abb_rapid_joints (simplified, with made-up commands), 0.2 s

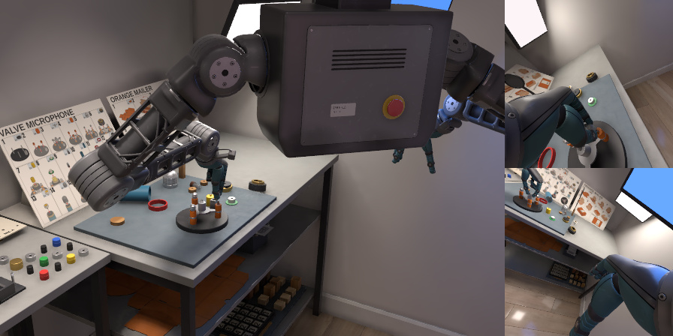R joints -50 46 37 127 74 -56 -30, 330 -418 168, 0 0 -100, 86 50 1, 96, tips 15 -12 123, 21 106 124, 4 106 125, -13 107 122. L joints 4 48 -38 124 25 -58 23, 405 156 101, 0 0 -100, -86 50 0, 3, tips 16 -33 124, 16 -59 125, 6 -44 66, -10 -41 59. Torso joints 503. Base. Camera -975 498 738, 89 -28 -37, -29 -96 3
T_ROB_R: MoveAbsJ [-50.3,46.5,36.7,126.8,73.7,-56.0,-29.6], v10, fine, tool0;
T_ROB_R: g_MoveTo 96.0;
T_ROB_R: Set_thumb [14.9,-12.0,123.1];
T_ROB_R: Set_index [21.1,105.7,124.2];
T_ROB_R: Set_middle [3.9,106.3,125.3];
T_ROB_R: Set_ring [-12.5,106.7,121.6];
T_ROB_L: MoveAbsJ [3.6,47.9,-38.0,124.2,25.0,-57.8,23.0], v10, fine, tool0;
T_ROB_L: g_MoveTo 3.4;
T_ROB_L: Set_thumb [15.5,-32.9,124.1];
T_ROB_L: Set_index [15.7,-58.8,125.3];
T_ROB_L: Set_middle [6.4,-43.9,66.4];
T_ROB_L: Set_ring [-9.8,-41.4,58.8];
Set_torso [502.6];
Set_base [0.0,0.0,0.0];

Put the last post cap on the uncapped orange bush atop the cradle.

T_ROB_L: MoveAbsJ [4.7,46.7,-39.0,123.4,24.6,-59.8,22.6], v30, fine, tool0;
T_ROB_L: g_MoveTo 0.0;
T_ROB_L: Set_thumb [16.2,-37.1,122.8];
T_ROB_L: Set_index [16.2,-54.3,124.2];
T_ROB_L: Set_middle [6.3,-44.4,65.9];
T_ROB_L: Set_ring [-9.8,-41.3,58.8];
